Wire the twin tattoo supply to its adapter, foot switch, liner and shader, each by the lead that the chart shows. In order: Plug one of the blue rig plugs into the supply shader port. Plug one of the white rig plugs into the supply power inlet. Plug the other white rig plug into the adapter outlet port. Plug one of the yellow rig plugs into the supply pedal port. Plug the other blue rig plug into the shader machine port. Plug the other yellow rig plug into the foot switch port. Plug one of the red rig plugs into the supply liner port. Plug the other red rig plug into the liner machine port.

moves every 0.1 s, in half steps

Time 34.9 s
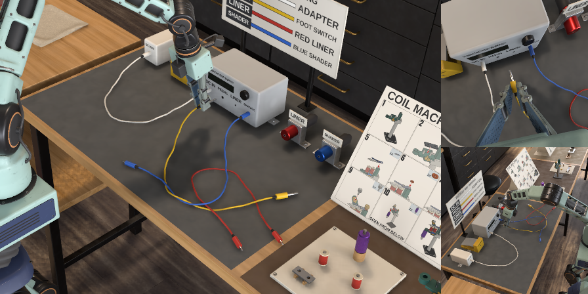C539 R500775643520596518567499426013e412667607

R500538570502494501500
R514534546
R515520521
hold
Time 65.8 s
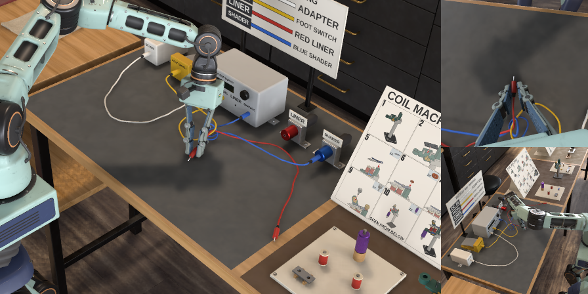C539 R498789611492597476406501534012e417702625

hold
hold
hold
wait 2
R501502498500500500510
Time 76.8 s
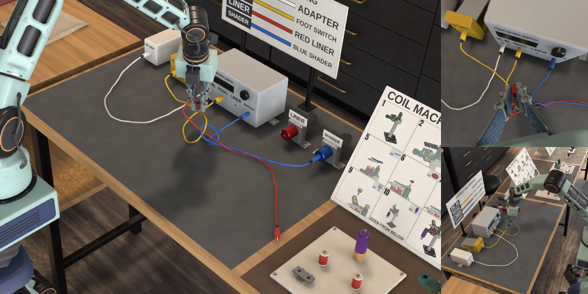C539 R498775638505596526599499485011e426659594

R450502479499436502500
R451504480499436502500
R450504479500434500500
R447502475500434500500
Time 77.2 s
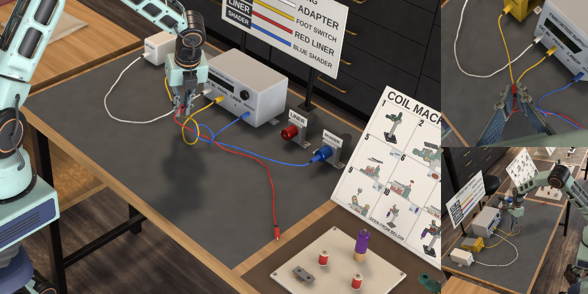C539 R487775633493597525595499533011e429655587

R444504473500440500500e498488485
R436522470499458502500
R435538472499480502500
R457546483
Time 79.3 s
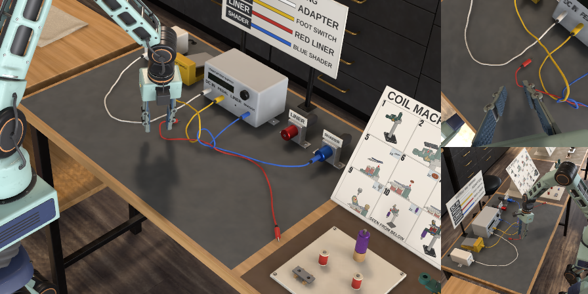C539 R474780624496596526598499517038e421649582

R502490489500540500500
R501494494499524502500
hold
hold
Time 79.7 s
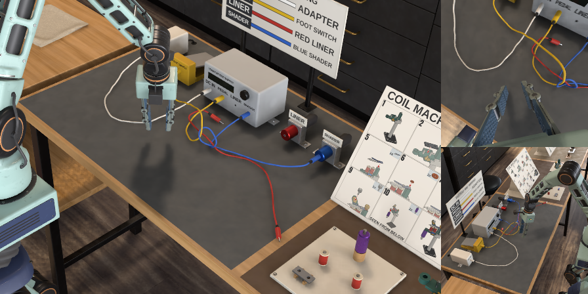C539 R474779622501596526600500498037e418647580

hold
hold
hold
hold
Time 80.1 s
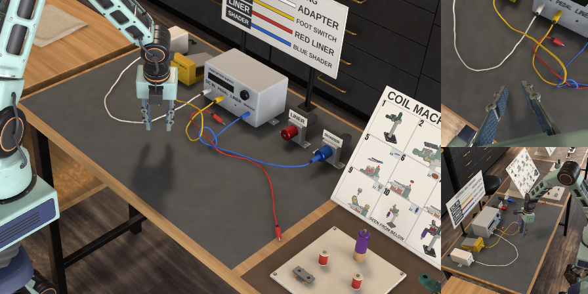C539 R474779622500597526600500498037e419647580

R511470509500502500484
R521442520498508499500
R528434524496530500500
R528446524493554500500
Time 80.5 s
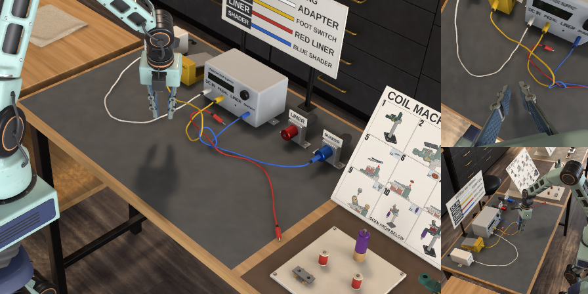C539 R478769625503597525599500488021e414645579

R529462522492566502500
R531476519493570503500e469520547
R534486518492570505500
R532490520492568505500
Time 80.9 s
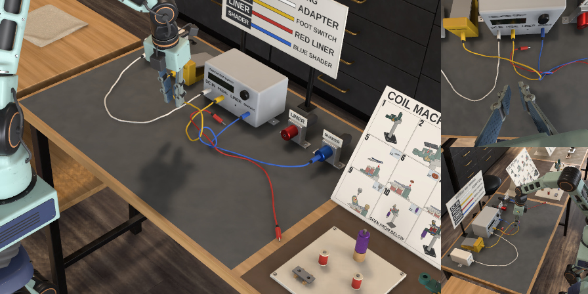C539 R484763630511598515581500442021e408649588

R535494519494570506500
R535498519494570506500
R536500517496570507500
R535500519499568506500
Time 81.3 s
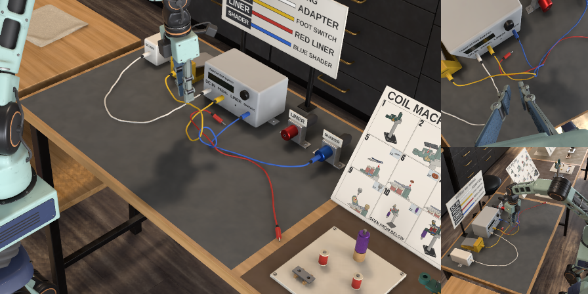C539 R492762634511599505542500409021e408659601

R536500517499568506500e520554547
R535500519499568506500
R534500521500570507500
R536500517502570508500
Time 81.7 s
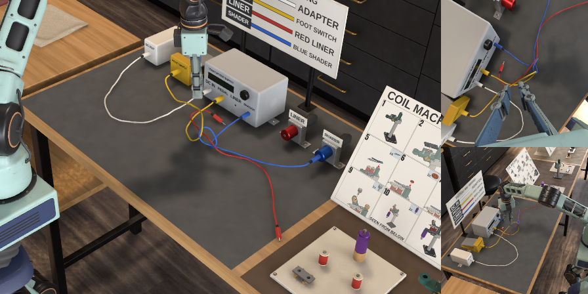C539 R499761638507600499491499400021e414670609

R539500521503568507500
R541506525504566505500
R546532528504552505500
R551558528505534503500
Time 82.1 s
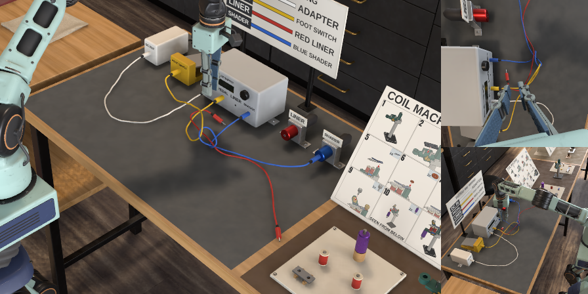C539 R508764644501600499448500415021e426681613

R536570522503516502500e539558512
R516564512
R504538505501500498500
hold
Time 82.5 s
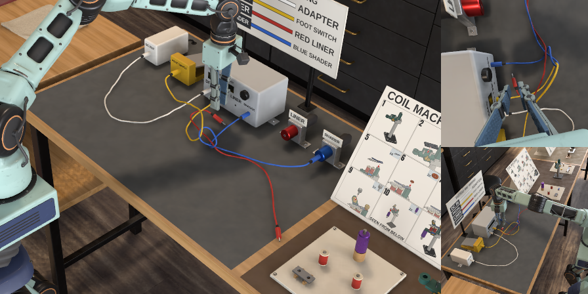C539 R513777647500600500441499419021e432691615

R500500500
hold
R500504500
R497520501504500505500
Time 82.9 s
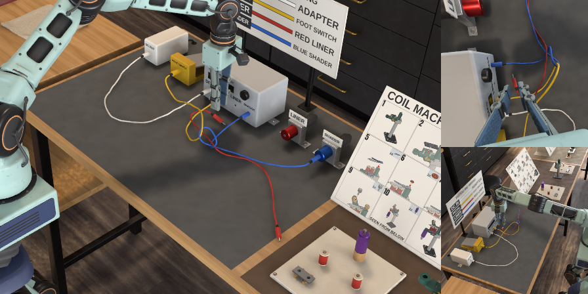C539 R513777647500600500441500419021e432690615

R497538501506500509500
R500544500506500509500
R500538500
R499526502
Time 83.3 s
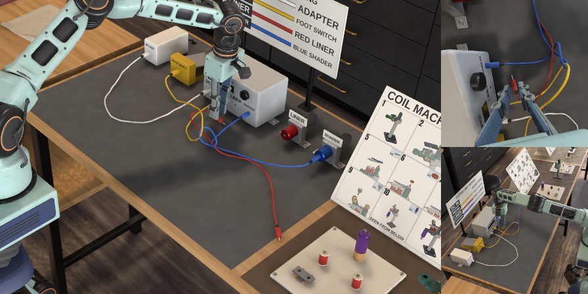C539 R512785647495600504442500419021e436694614

R500516500
R501508498
hold
hold
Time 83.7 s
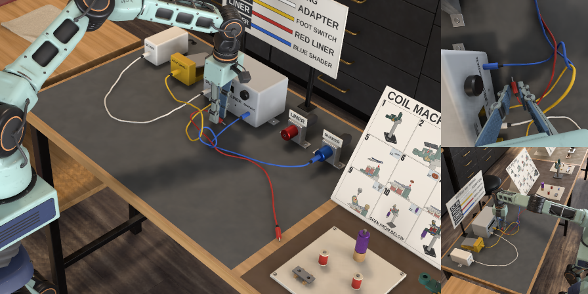C539 R513787647495600504441500419021e436695614

R499500502500500500479
hold
hold
hold
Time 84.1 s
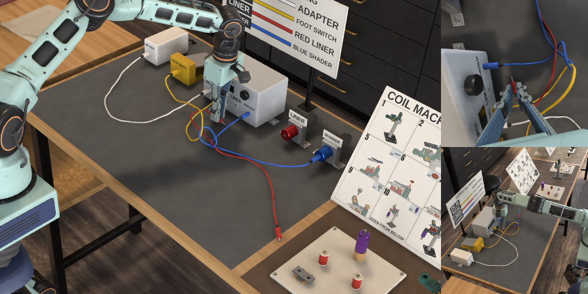C539 R512787647495600504441500419011e436695615

hold
hold
R501500498495496490500
R502498497486492480500
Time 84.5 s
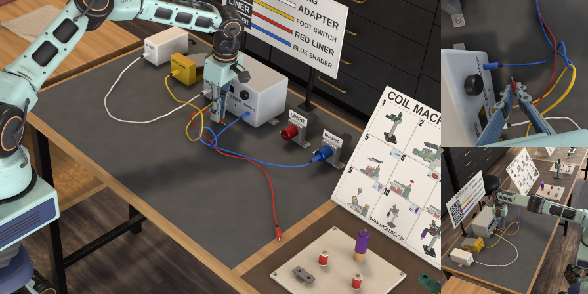C539 R513787647497600503442501418011e435694615

R502500497480488471500
R502504497480488471500
R501504498483490473500e439518531
R501504498486494480500
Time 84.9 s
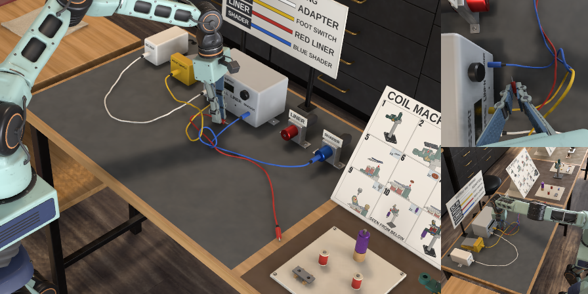C539 R513788646518598490449501414011e422696621

R500508500491496488500
R501510498
R503506499
hold
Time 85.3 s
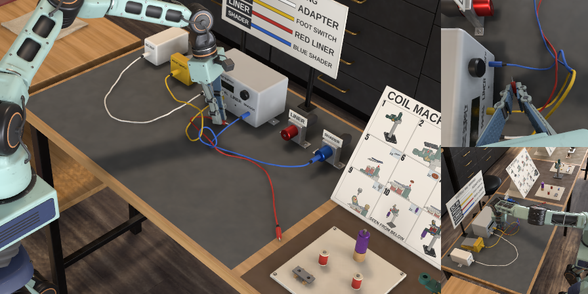C539 R513789646523596487451500413011e418698623

hold
R500496500500490500500
R500488500500478500500
R498486499500462500500
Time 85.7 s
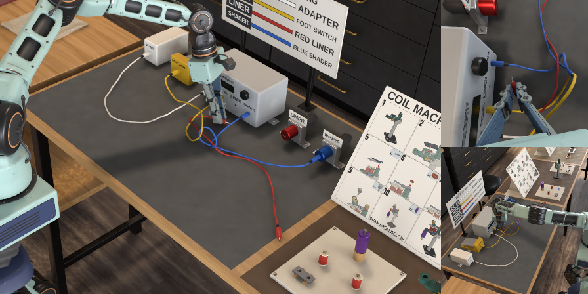C539 R513788646524596489458500409011e417695622

R499490502500450500500
R499494502500442500500
R499494502499438502500
R499494502500436500500e513456475
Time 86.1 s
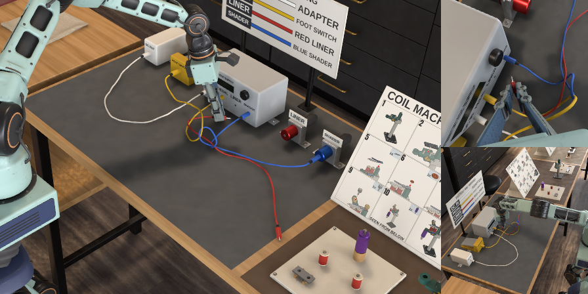C539 R513786646527596499498500400011e417686618

R501494503500436500500
R499494502500438500500
R499492502500438500500
R499494502502438501500
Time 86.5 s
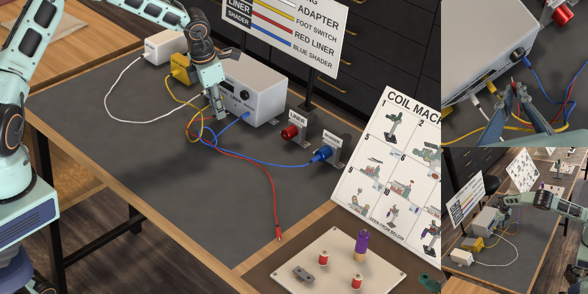C539 R513785647525596511544499410011e422677612

R501492503501446503500e533476469
R504486505499462502500
R505480508500476500500
R504484505
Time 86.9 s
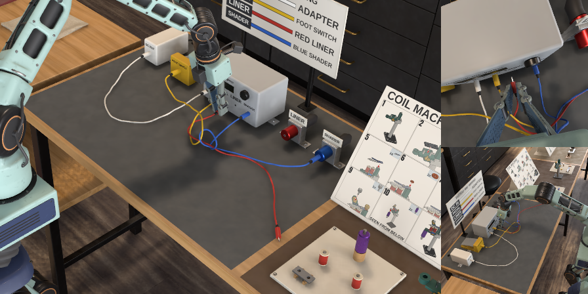C539 R513782648520596518568500427011e428673606

hold
R501500498500500500500
hold
R500500500
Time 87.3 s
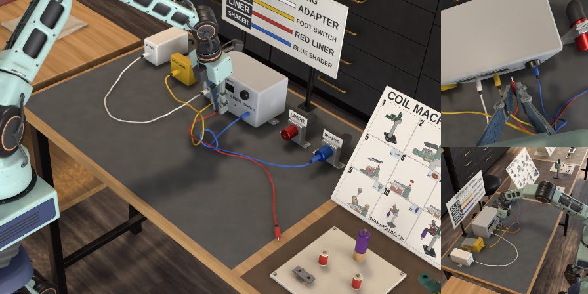C539 R514781648519596519569500428011e428672606

R502500501
R513500498
R525500494
R523502497
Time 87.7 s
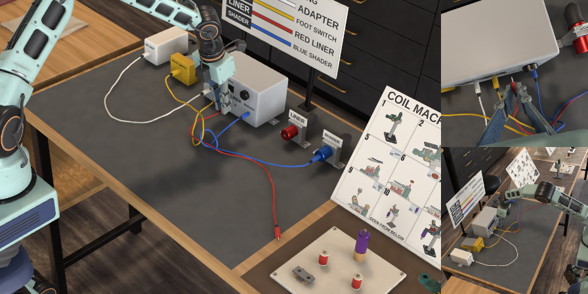C539 R516781647519596518569500428011e430673606

R514502504
R509500508
R508498507
R508500507
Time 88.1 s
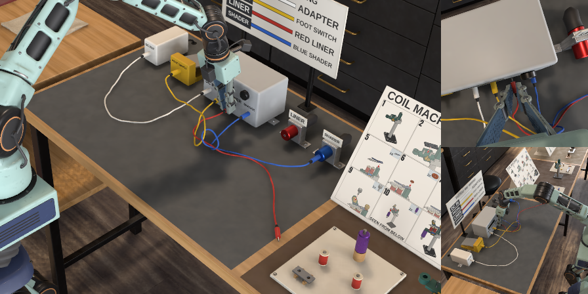C539 R519781648519596518569500428011e432675606

R508500507
R506500506
hold
hold
R508500507
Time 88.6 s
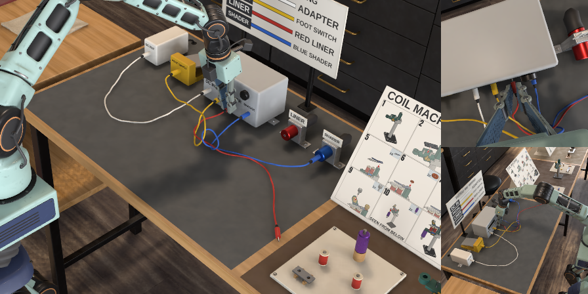C539 R519781649519597518569500428011e432676607

R512500512
R513500513
R515498514
R517498518
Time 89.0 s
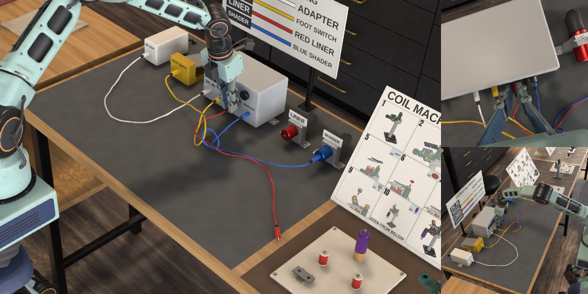C539 R520781650518597517569500428011e434678607

R521498520
hold
hold
R509498508
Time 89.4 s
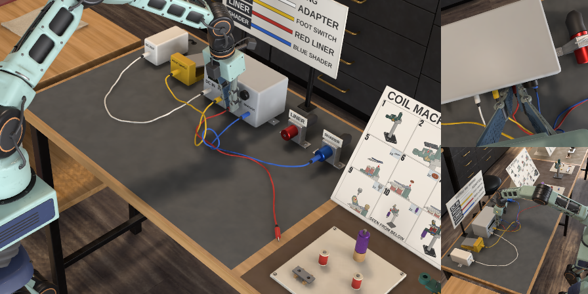C539 R521781651517597517569500428011e435679607

R502500504
R500500500
R498500499
hold
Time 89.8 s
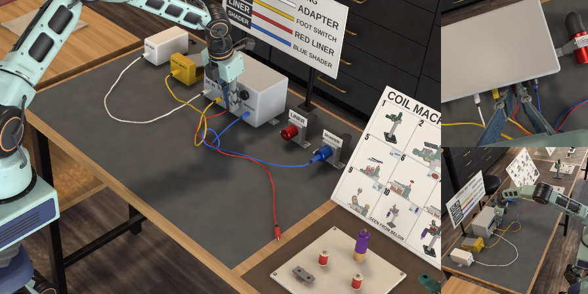C539 R521781650519596518569500428011e433677607

R498500499
hold
hold
R498500499500500500515
hold
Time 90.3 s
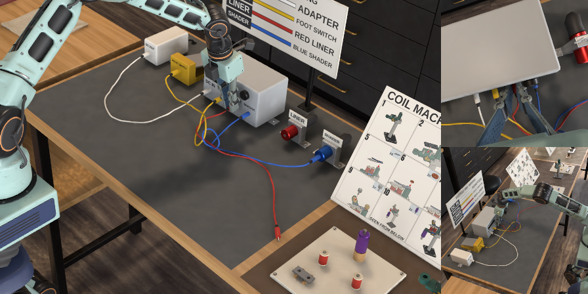C539 R521781650519596518569500428015e433677607

hold
hold
hold
hold
R496482491
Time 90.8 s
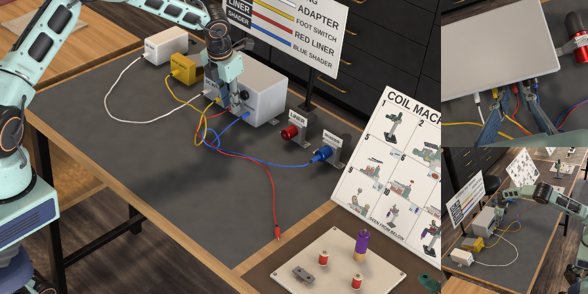C539 R521781650519596518569500428026e433677607

R488452477
R496436453500508500500e475456480
R516444423500522500500
R534464409499540502500
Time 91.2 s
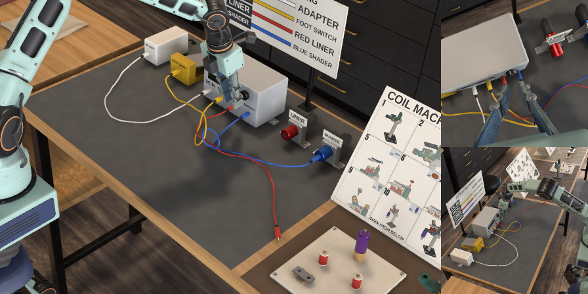C539 R522769638522596517561500421026e429669603

R544480405499556502500
R544492412499564502500
R542498416498566499500
R536498417498566499500e507526519
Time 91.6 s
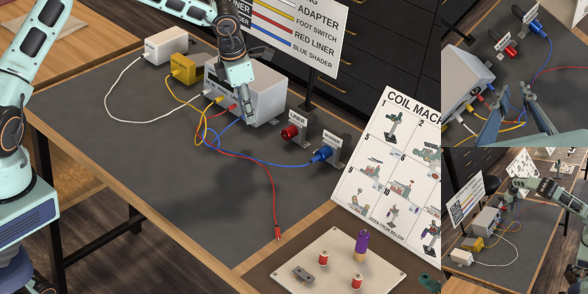C539 R531767619526596505518500402026e431669602

R529500414497568501500e509530520
R524502414498568499500e512528514
R519506411500568500500e516528512
R515506411500566500500
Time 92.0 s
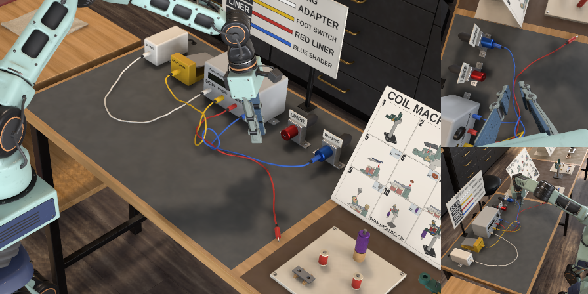C539 R536768600525597492468501405026e434675605

R515506411498566499500
R512506411498566499500
R513506410500568500500
R514506412500568500500
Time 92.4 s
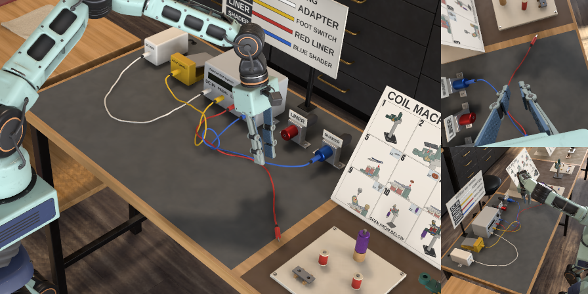C539 R539769580518597481426501433026e440681605

R514506412500566500500e549542488
R513506410500566500500
R513506405500568500500
R515512402500560500500
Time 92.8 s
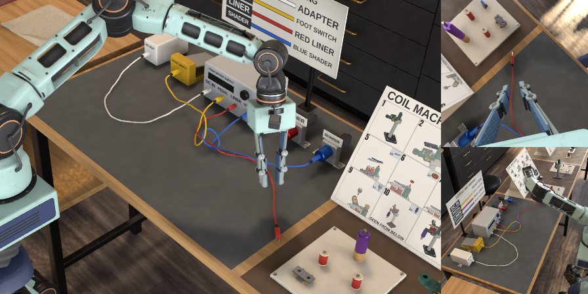C539 R542771561506597475403500477026e452689601

R517522398500546500500
R516532409498530499500
R512536430498514499500
R508528460
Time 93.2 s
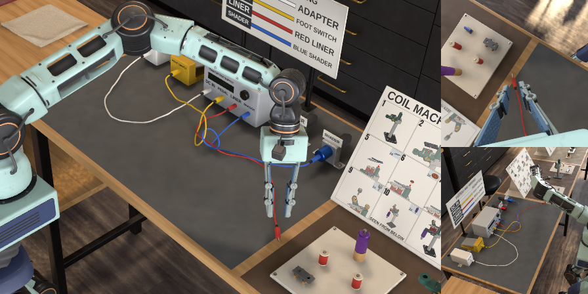C539 R546777543501597474400500496026e463695592

R503514483
hold
R501500503500500500500
hold
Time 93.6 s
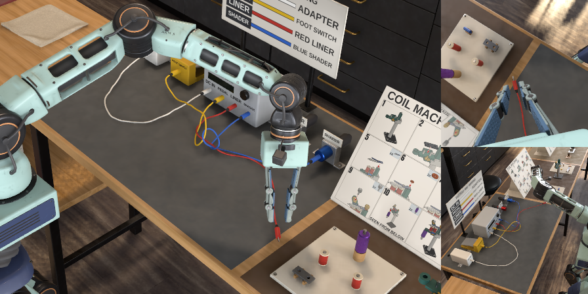C539 R546778542501597474400500496026e464696591

R500500500
R500510500
R502530501500502500500e504522505
R502542501500504500500
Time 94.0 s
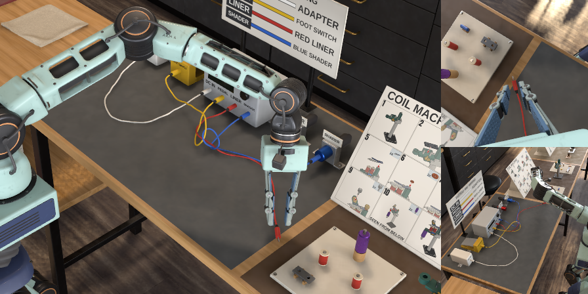C539 R546783542501597474400500497026e464698591

R500542500
R500532500
R500524500
R500514500
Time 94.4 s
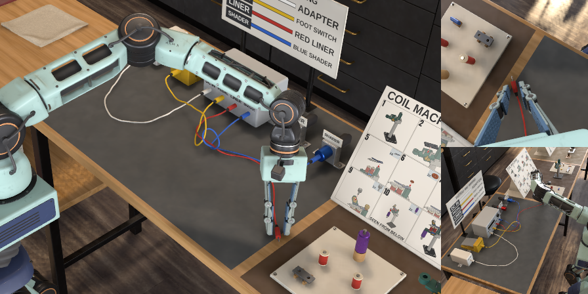C539 R546789542501597474400500497026e465702591

hold
hold
R500504500500500500490
R500504500500500500490
R500504500500500500490
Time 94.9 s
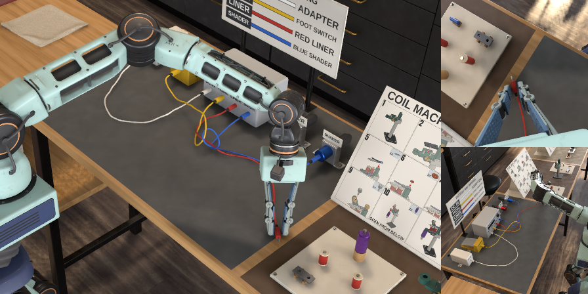C539 R546789542501597474400500497016e465702592

R502504501500500500484
hold
R500502500
hold
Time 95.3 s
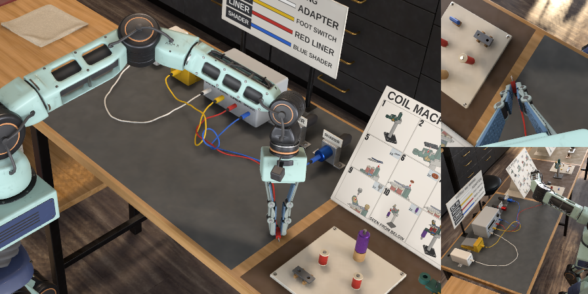C539 R546789542501597474400500497011e465702592

hold
R499478509
R499454521500494500500
R496434537500476500500
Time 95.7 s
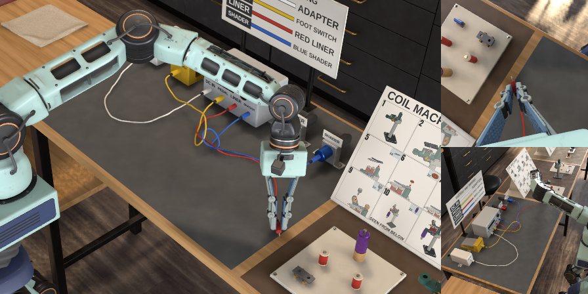C539 R546784544502597474400501496011e464699592

R494434548500456500500e457452528
R493448554499442502500
R493468554499438502500
R495484555499436502500
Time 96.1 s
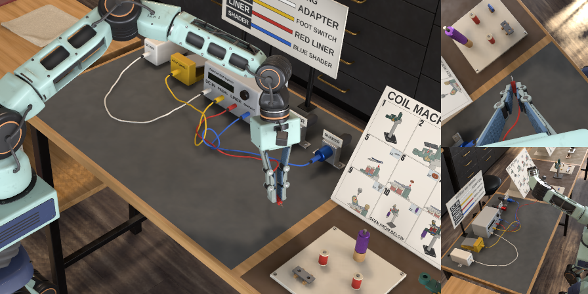C539 R545773555511596476409500458011e454688598

R495490558500434500500
R493496561500434500500e464462509
R494500560500436500500e469466505
R494502560502436501500e475464494
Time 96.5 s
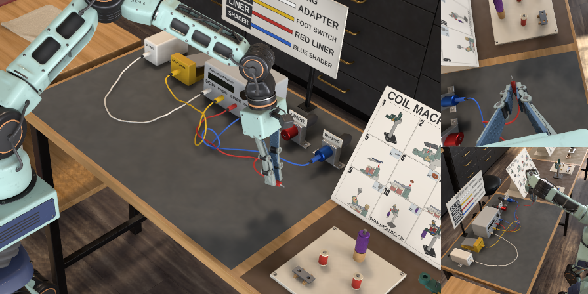C539 R543772568522596484440500420011e446680599

R492502559502436501500
R492502559500436500500
R494502560500436500500
R493502561502434501500
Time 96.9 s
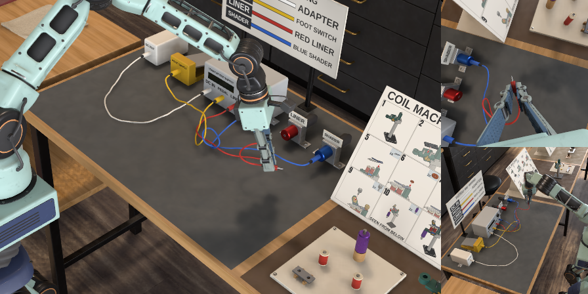C539 R542773581526596495484500401011e443672596

R492502559502434501500
R492502559500434500500e501482479
R493502561500436500500
R495504562500436500500
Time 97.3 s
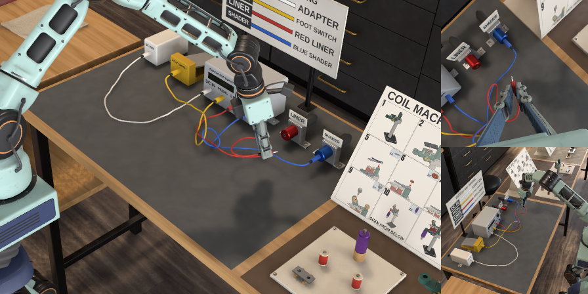C539 R540773594525596508532499405011e443668591

R498508564502436501500
R508520575502446501500
R517530580500458500500
R525536567501476498500
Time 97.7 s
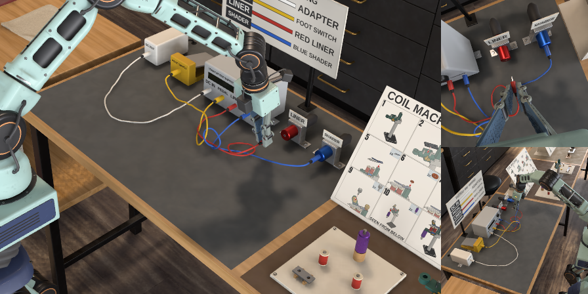C539 R541777609519597517567499426011e449672590

R525530543
R516518519
hold
R500500500
